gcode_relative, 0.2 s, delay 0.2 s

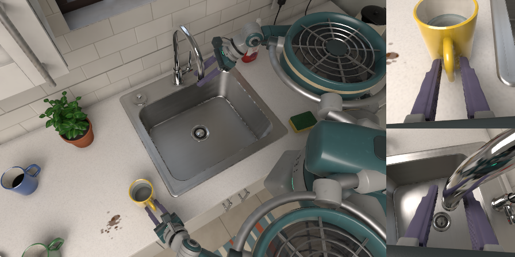R 468 -295 398, 62 31 -72, 46 -89 1, 36. L 517 131 210, 70 -49 -52, -57 -82 0, 26. Camera 336 287 1141, 12 -46 -88, -97 -26 0

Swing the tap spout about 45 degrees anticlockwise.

T1 G91 G1 X0.0 Y0.0 Z0.0 A0.0 B0.0 C0.0 S17.5
T2 G91 G1 X-11.1 Y7.6 Z10.9 A0.2 B0.1 C0.0 S31.7
